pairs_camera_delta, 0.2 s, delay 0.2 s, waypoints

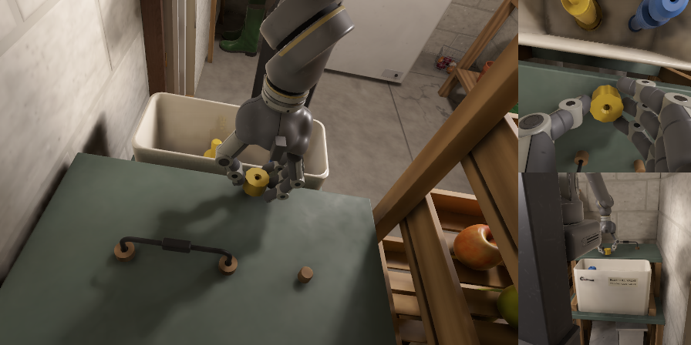R -6 9 581, -21 62 76, 98 11 18, 38, tips 0 -29 175, 30 24 177, 0 32 179, -30 24 177. Camera 1392, 17 -62 -76

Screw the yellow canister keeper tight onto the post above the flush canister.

position x=-51 y=-75 z=+41 rotation rx=-0.2 ry=+0.3 rz=+0.1 grip=-15 thumb thumb_x=+0 thumb_y=+8 thumb_z=-2 index index_x=+0 index_y=-3 index_z=+0 middle middle_x=+0 middle_y=-12 middle_z=-3 ring ring_x=+0 ring_y=-3 ring_z=+0
